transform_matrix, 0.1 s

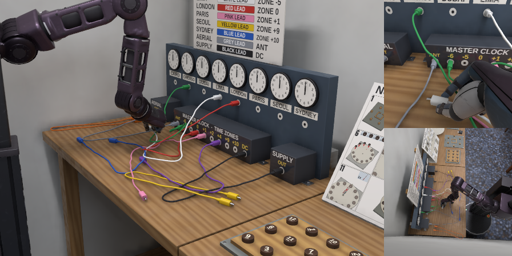R 119 -537 45, 63 -1 -78, -3 -100 -1, 3, tips 12 27 105, 13 48 106, 6 37 56, -8 34 51, -18 33 46. Base. Camera -1219 -131 492, 88 -36 -31, -38 -93 0
matrix: 0.776 -0.028 0.630 0.119 -0.028 -1.000 -0.010 -0.537 0.630 -0.010 -0.777 0.045; gripper: 0.003; thumb: 0.012 0.027 0.105; index: 0.013 0.048 0.106; middle: 0.006 0.037 0.056; ring: -0.008 0.034 0.051; little: -0.018 0.033 0.046
base: 0.000 0.000 0.000

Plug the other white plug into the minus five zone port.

matrix: 0.736 -0.277 0.618 0.106 -0.237 -0.960 -0.149 -0.542 0.634 -0.037 -0.772 0.080; gripper: 0.000; thumb: 0.013 0.036 0.103; index: 0.015 0.037 0.102; middle: 0.006 0.038 0.054; ring: -0.008 0.035 0.049; little: -0.018 0.034 0.045
